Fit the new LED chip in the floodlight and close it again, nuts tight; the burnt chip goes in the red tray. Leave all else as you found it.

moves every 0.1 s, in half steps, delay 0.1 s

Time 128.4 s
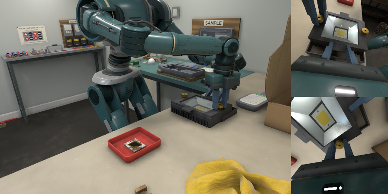C522 R559583417500600500598500517026e487518402 L560585446437557447436500576039e565555545

R504500498499620498500
R503500496499620498500
R503500496499622498500
R503500496499622498500
R503500496499620498500
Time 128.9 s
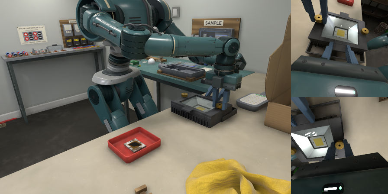C522 R559583417499600501560501420026e487520403 L560585446437557447435500576039e565555545

R503500496497620499500
R503500496496622497500
R502500495496622497500
R500500496497620499500
R500500496497620499500
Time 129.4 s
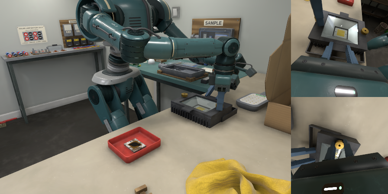C522 R559583417500600501456501410026e486522403 L560585446437557447435500576039e565555545

R500500496497622499500
R501500497497622499500
R501500497497622499500
R501500497499620498500
R499500498499620498500
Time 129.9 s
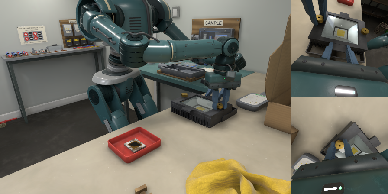C522 R559583417500600500400500500026e486526404 L560585446437557447435500576039e565555545

R499500498499622498500
R500498500499622498500
R502498499499604498528
R502498499499522498500
R502498499500434500500
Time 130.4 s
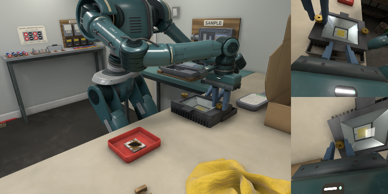C522 R559583417500600500444500583035e485529405 L560585446437557447435500576039e565555545

R502498499500388500500
R500498500500380500500
R498500501499378503500
R500500500499378503500
R501502502500378500500
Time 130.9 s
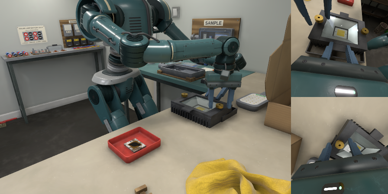C522 R559583417500600500400500497054e486526404 L560585446437557447435500576039e565555545

R500500500500380500500
R500500500501380502500
R500500500501378502500
R500500500501378502500
R499500498500380500500
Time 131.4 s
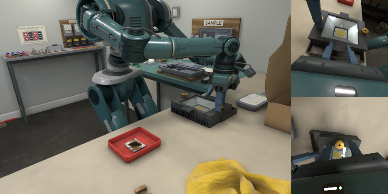C522 R559582417500600500458500409054e486522403 L560585446437557447435500576039e565555545

R500500500500380500500
R500500500501378502500
R500500500501378502500
R500502500501380502500
R500500500501380502500
